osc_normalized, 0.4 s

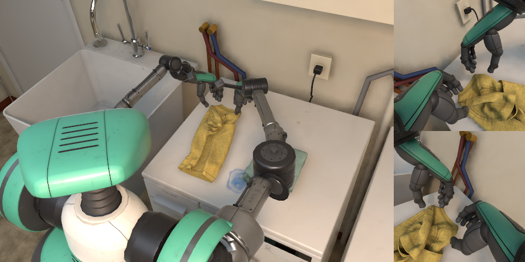R 702 35 912, -4 22 -98, 91 42 5, 33, tips 15 23 124, 21 71 125, 4 71 125, -13 72 122, -28 74 110. L 698 131 907, -8 -22 -97, -88 47 -4, 34, tips 15 -22 124, 21 -71 125, 4 -72 125, -13 -72 122, -27 -74 110. Base. Camera -197 -417 1831, 57 40 -71, 50 -86 -9

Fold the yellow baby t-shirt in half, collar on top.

[-0.003, 0.018, -0.016, 0.001, -0.006, -0.007, 0.31, 0.000, 0.000, 0.000, 0.000, 0.000, 0.000, 0.000, 0.000, 0.000, 0.000, 0.000, 0.000, 0.000, 0.000, 0.000, 0.001, -0.010, -0.023, 0.002, -0.013, -0.020, 0.29, 0.000, 0.000, 0.000, 0.000, 0.000, 0.000, 0.000, 0.000, 0.000, 0.000, 0.000, 0.000, 0.000, 0.000, 0.000, 0.000, 0.000, 0.000]
